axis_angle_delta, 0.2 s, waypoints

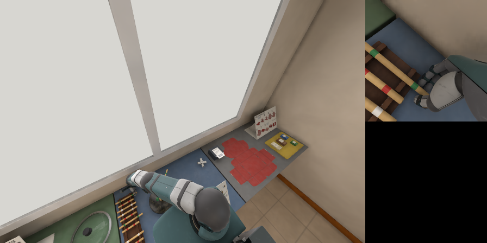R 520 318 25, -48 7 -88, 88 6 -47, 18, tips 16 30 124, 24 64 125, 7 63 125. Base. Camera 14 133 1166, 65 -35 -67, -48 -88 0

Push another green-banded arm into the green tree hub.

position: 0.0 0.0 0.0; rotation: -0.73 -0.68 -0.12 0.1; gripper: 1.2; thumb: 0.0 0.5 0.0; index: 0.0 -0.5 0.0; middle: 0.0 -0.5 0.0
base: 0.0 0.0 0.0
